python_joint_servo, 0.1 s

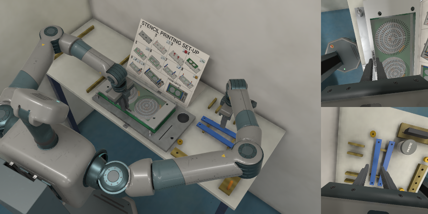R joints 103 59 -110 90 -83 81 -54, 625 -460 83, 0 0 -100, -99 12 0, 44. L joints 93 19 -96 118 -94 84 -2, 486 8 71, 6 -1 -100, 98 -19 6, 13. Torso joints 682. Base. Camera -203 -545 1339, 50 26 -83, 46 -89 0
right.servo_j([1.799, 1.033, -1.917, 1.567, -1.456, 1.418, -0.949])
right.gripper.move(0.044)
left.servo_j([1.617, 0.335, -1.669, 2.060, -1.634, 1.470, -0.034])
left.gripper.move(0.013)
torso.move(0.682)
base.move(0.000, 0.000, 0.000)

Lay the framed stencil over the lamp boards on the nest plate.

left.servo_j([1.610, 0.334, -1.677, 2.069, -1.658, 1.465, -0.021])
left.gripper.move(0.008)
